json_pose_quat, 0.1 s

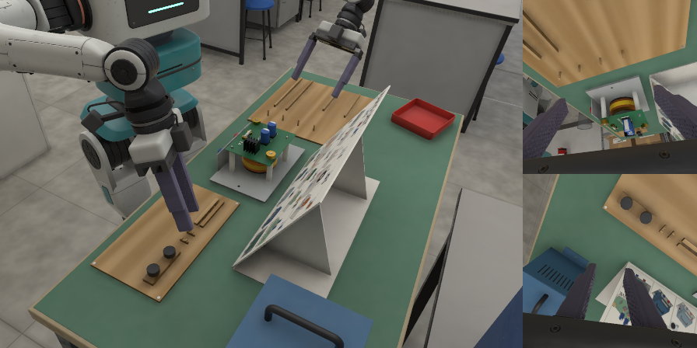R 570 -295 174, 30 5 -95, -64 75 -16, 41. L 389 306 128, 2 -64 -77, 100 3 0, 128. Base. Camera 973 -582 686, -49 58 -65, 73 68 5
{"right": {"position": [0.570, -0.295, 0.174], "rotation": [0.152, -0.349, 0.924, -0.031], "gripper": 0.041}, "left": {"position": [0.389, 0.306, 0.128], "rotation": [0.246, 0.654, 0.674, -0.238], "gripper": 0.128}, "base": [0.000, 0.000, 0.000]}

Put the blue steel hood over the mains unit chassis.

{"right": {"position": [0.598, -0.354, 0.183], "rotation": [0.175, -0.246, 0.951, -0.063]}}
